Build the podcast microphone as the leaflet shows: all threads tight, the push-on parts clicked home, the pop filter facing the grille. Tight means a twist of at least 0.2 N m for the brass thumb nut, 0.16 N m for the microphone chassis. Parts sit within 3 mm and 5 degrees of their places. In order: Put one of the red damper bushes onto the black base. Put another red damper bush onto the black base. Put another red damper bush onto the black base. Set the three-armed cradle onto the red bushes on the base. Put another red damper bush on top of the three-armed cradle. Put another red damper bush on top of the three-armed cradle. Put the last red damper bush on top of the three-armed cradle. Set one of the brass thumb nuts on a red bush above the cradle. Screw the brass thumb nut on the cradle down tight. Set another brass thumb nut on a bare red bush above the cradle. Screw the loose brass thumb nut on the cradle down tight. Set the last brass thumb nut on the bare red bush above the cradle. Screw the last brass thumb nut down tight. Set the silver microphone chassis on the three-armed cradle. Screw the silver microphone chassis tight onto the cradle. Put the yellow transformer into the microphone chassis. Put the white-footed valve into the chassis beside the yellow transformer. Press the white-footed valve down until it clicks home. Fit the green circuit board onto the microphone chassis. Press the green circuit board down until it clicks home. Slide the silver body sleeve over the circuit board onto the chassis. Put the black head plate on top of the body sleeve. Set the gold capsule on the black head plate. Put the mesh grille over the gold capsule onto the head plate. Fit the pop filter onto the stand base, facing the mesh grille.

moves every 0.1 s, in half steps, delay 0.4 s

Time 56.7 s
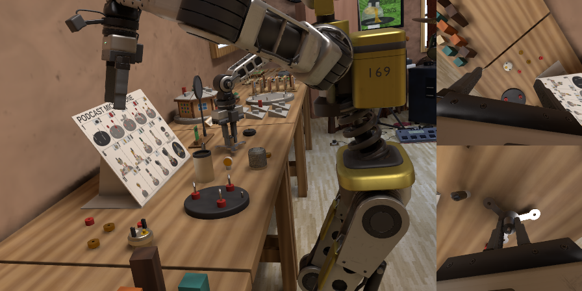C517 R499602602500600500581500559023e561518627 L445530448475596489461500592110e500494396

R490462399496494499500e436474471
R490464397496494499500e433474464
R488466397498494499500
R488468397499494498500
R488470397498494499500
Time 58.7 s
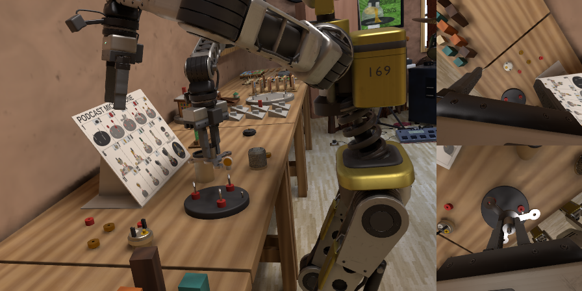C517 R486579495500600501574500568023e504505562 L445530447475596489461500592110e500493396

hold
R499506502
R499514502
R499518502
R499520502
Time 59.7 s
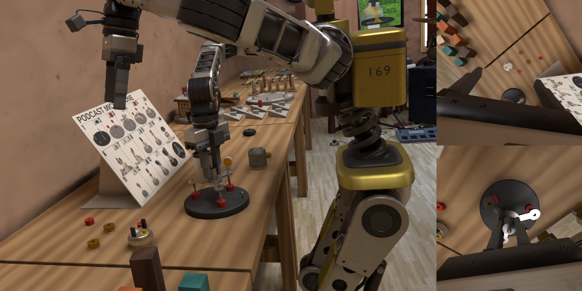C517 R485590492499600500574501568023e502511558 L445530447475596489461500592110e500493396

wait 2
R498504499
R496502499
R499502502
R503502503
R499502502
R496502499
R496504499
R499504502
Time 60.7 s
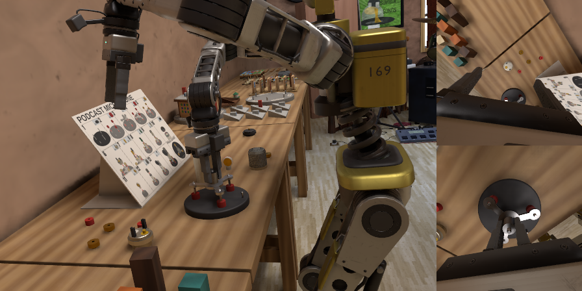C517 R485593492499600501573500568023e502513557 L445530447475596489461500592110e500493396

R499504502499500502500
hold
hold
R499504504499498502500
R500502506499496502500
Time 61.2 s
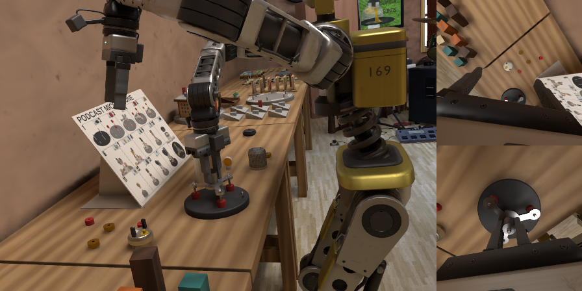C517 R485593492500600501573499568023e502513557 L445530447475596490461500592110e500493396

R499502502
R501502498
R502502499500502500500
R502502499500506500500
R499502502
R494502505
R493500502500498500500
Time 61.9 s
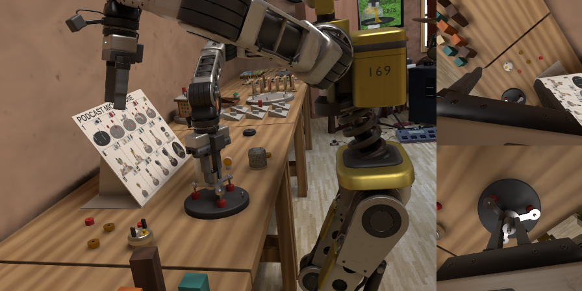C517 R485593492499600501572500569023e502513557 L445530448475596489461500592110e500493396

R496500499502494501500
R499498502
R503498505
R501500504499500502500
R499500502
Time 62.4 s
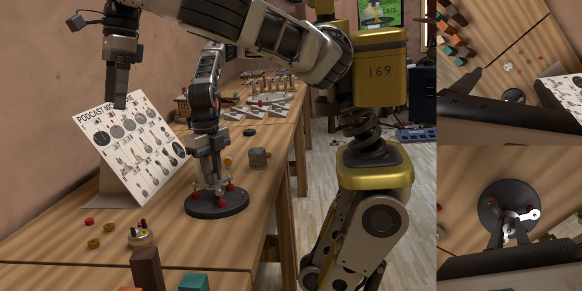C517 R485593492500600500573500568023e502513557 L445530447475596490461500592110e500493396

hold
R498500501502500501500
hold
R499500502500500500500
hold
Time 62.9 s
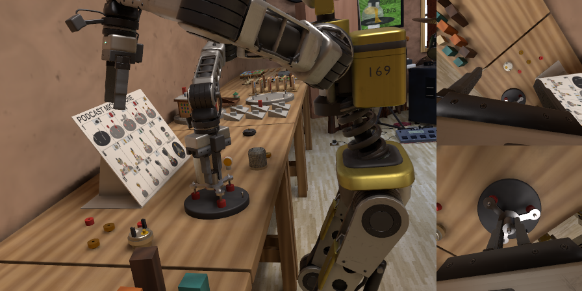C517 R485593492499600500573500568023e502513558 L445530447475596490461500592110e500493396

R499508502
R499516502
R499522502
R499520502
R499512502
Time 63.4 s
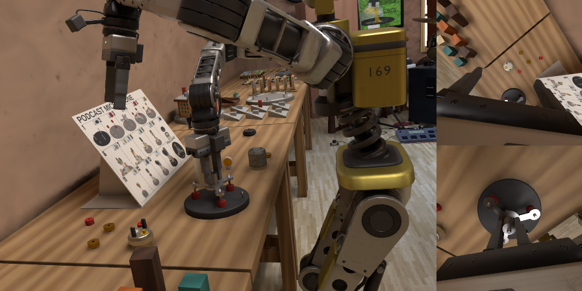C517 R485593492499600500573500568023e502513557 L445530447475596490461500592110e500493396

hold
hold
R499502502502500501512 L483522514499504502460
R499496502 L466544530499510504460
R500476500 L455564541497512503460
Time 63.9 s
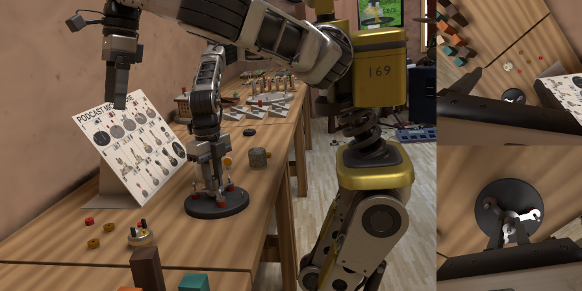C517 R485597492499600500573500568023e502516557 L445530447475596490461500592110e500493396

R500452500 L449570546499510504472
R499436502500496500500 L446574549499510504500
R501432511502492501500 L446574549498510506500
R500432537503486503500 L446574549498510506500e461516547
R499432566505482506500 L446574549501512504500e462518551
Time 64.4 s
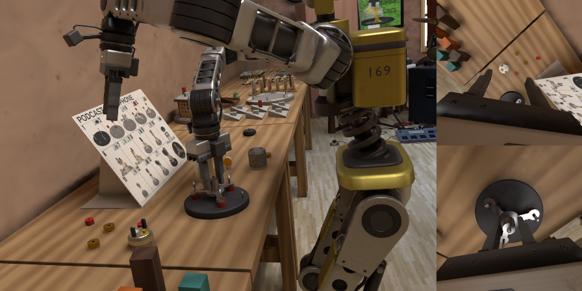C517 R485596492499600501573500568035e502515557 L439538453473596490466500594058e495495400

R500438585505480506500 L444574550501512504500
R500446592505480506500e533456580 L444574548498510506500
R499450596505480506500 L446574549498510506500
R499454598505482506500 L446574549500510506500
R498456599505482506500 L446576549501512504500
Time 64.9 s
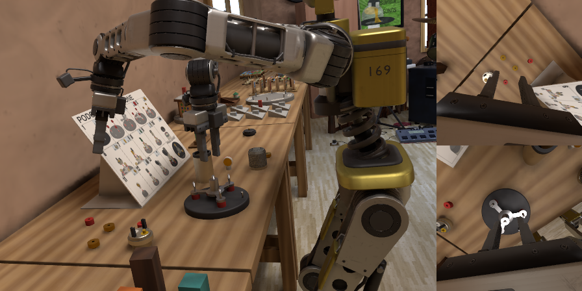C517 R485578500496600503567500575035e504503566 L424558466469595492475500597042e484499412

R499456598507482506500 L449578546501512504500
R501456598505480506500 L457582540501510504500
R501458598505480506500 L466582532501508504500
R501458598505482506500e572492569 L478572519499504504500
R499456596504482507500 L490556507
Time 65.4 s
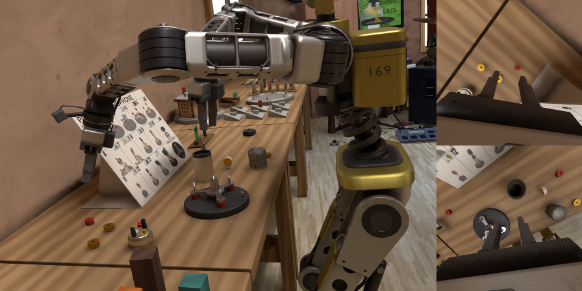C517 R485564526490599505552501585035e515495589 L410578479464593494485500599042e476510429

R499456596504480507500 L498530499
R501458598504480507500 L500510500
R501458598504480507500 L500500500
R499456598502478507500
R499456598502478507500e572516533
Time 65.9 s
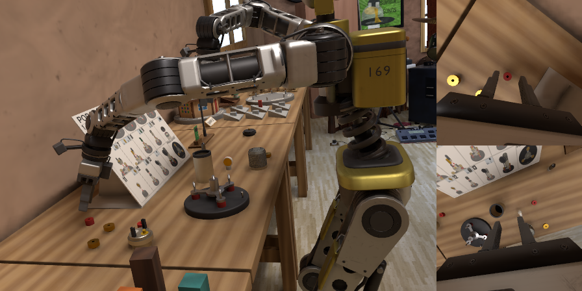C517 R485552552482598506536501593035e534493609 L402598486462592496490500600042e473523441

R501456596502480507500e567516528
R501456596504480509500e558518521
R500458594502478509500
R501464584502480507500
R501472567503484505500
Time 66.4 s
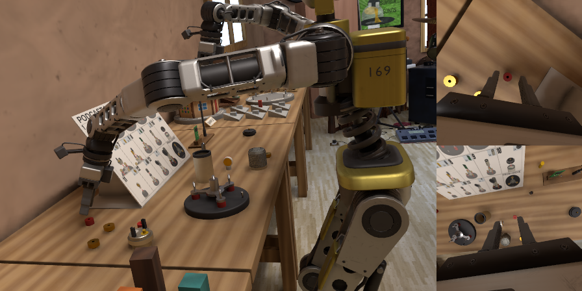C517 R485542576475597504519501598035e554498621 L402599485461592496490500600042e473524441

R500484537
R499494512499498502500
hold
hold
hold
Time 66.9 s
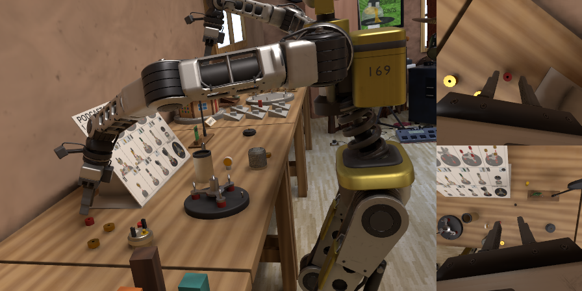C517 R485531601467595500499500600035e566503626 L402599486461592496490500600042e473523441

hold
hold
R499500498
hold
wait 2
L500516500
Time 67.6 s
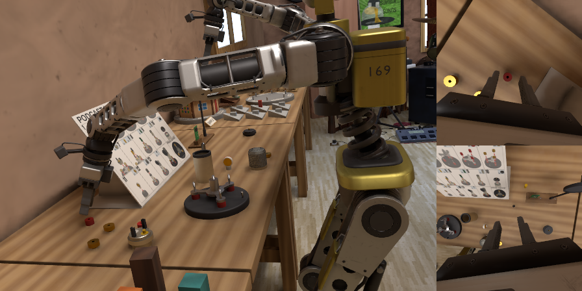C517 R485530603467594499498500600035e567503626 L402599485461592496490500600042e473523441

L498532499
L499538498
L499534498502502501500
L500524500
L500514500500500500500
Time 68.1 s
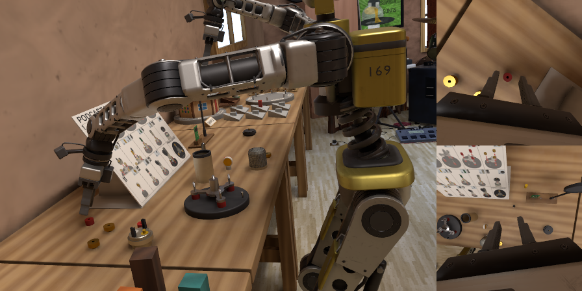C517 R485530602467594499498500600035e567503626 L402600485461592496490500600042e473524441

hold
L500502500
hold
L500500500500500500472
hold
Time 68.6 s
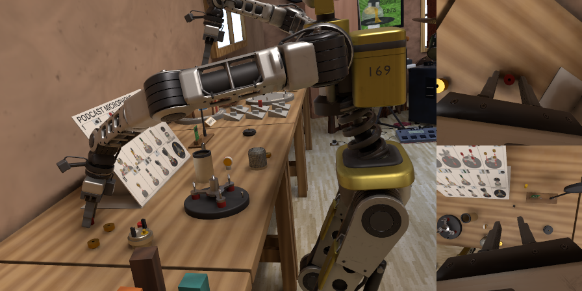C517 R485530602467594499498500600035e567503626 L402608485461592497491500600042e473529443

hold
hold
L500500500
hold
L500500500500500500490
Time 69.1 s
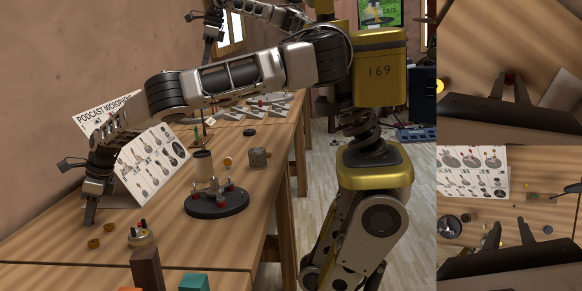C517 R485530603467594499498500600035e567503626 L402608485461592496491500600021e473529443

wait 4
L508474500500506500500
L521450500500514500500
L552448499501522498500
L586464498501528498500
L604480499499530496500e516456430
L611490499499528496500
L612494501499524496500
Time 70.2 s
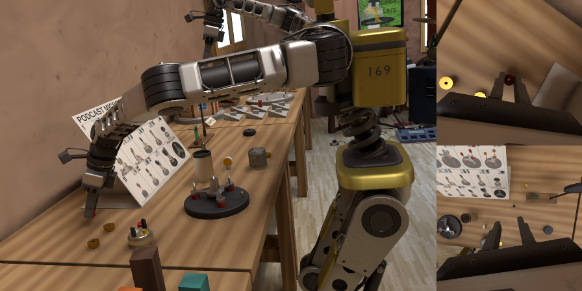C517 R485530603467594499498500600035e567503626 L405601485461592499498500600020e473525439

L613490504499524496500
L610482509499524498500
L606472516500524500500
L600460523500526500500
L594450527499526502500e508468494
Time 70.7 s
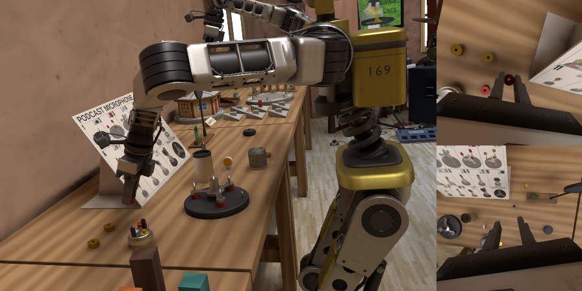C517 R485530603467594499498500600035e567503626 L434597485464593508523500597020e477515421

L592452535501526502500e503468505
L585466537501528502500e498478514
L557502525501522502500
L528534512502514501500
L511532505
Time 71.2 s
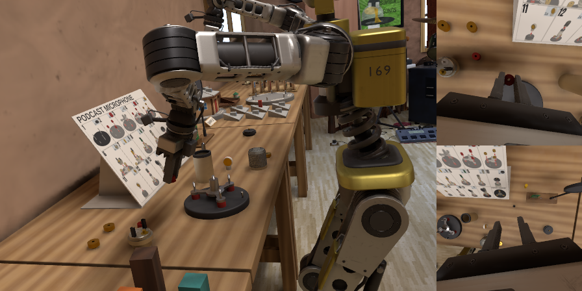C517 R485530602467594499498500600035e567503626 L461586491466592517545500589020e481509415

R500500500 L501512502
L500502500
hold
L500502500
L499508502
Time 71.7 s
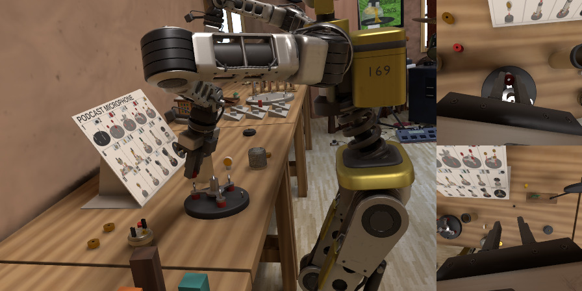C517 R485530602467594499498500600035e567503626 L471588495468592523557500582020e479509417

L499516504
L499520502
L500520500
L498522499
L500526500
L500516500
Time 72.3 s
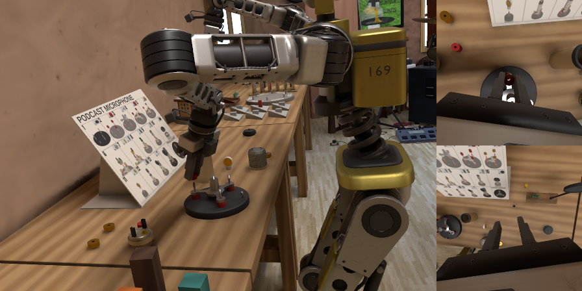C517 R485530603467594499498500600035e567503626 L471590496468592523557500582020e479511418

hold
L500500500
hold
L500502500
L500510500
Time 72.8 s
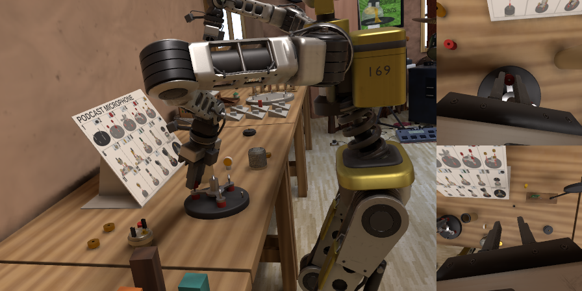C517 R485530603467594499498500600035e567503626 L471596496468592523557500582020e478514419

L500518500
L500514500
hold
hold
L500500500500502500512
hold
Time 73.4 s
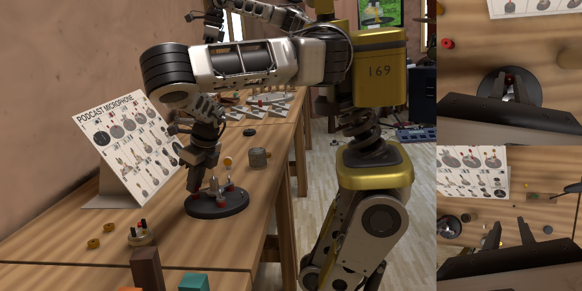C517 R485530603467594499498500600035e567503626 L471598496468592522557500582020e478516420

L500500500500500500500
hold
L500496500
L500476500
L498452499500498500500
L497442495497492495500
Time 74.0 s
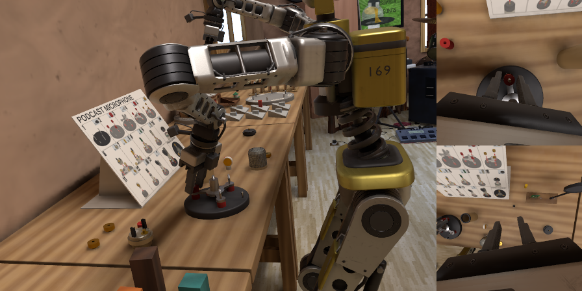C517 R485530603467594499498500600035e567503626 L471599496468592523557500582032e478516420

L493444490494484492500e507456496
L475458478493476488500e509466496
L459476467492470485510e509478490
L444494455492468483500
L436506448492468483500
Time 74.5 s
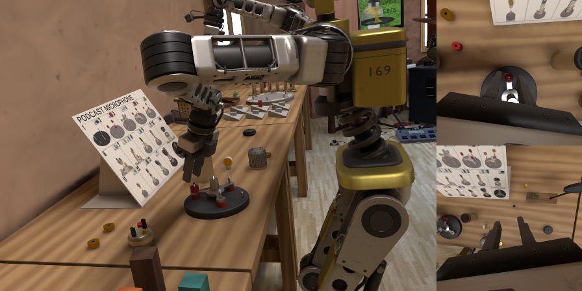C517 R485530603467594499498500600035e567503626 L471589495469593520554500584032e479511418

L431514444493468481500
L429516444495468482500
L432518447497468482500
L437520451497468482500
L449532460497468482500
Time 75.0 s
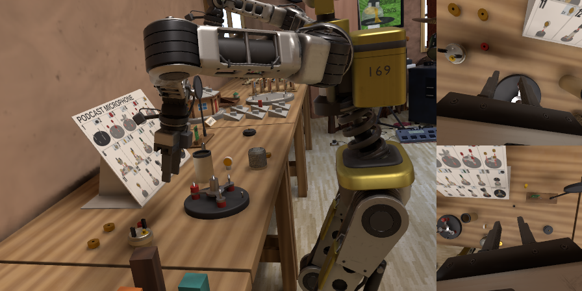C517 R485530603467594499498500600035e567503626 L458585484479598506528500596042e481506415

L464544473499470483500
L481552486500480487500
L493550496500488494500
L500530500
L500510500
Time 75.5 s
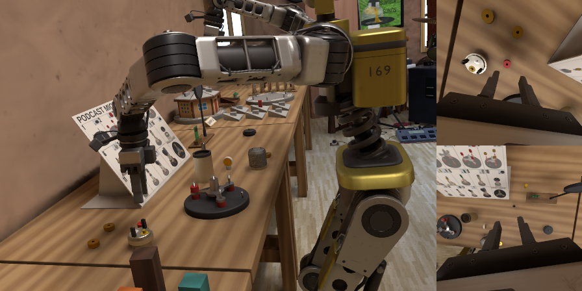C517 R485530603467594499498500600035e567503626 L442592472496600500499500600042e481511414

L500500500
hold
L500502500
L500516500
L500530500
L500536500502500501500e495512509
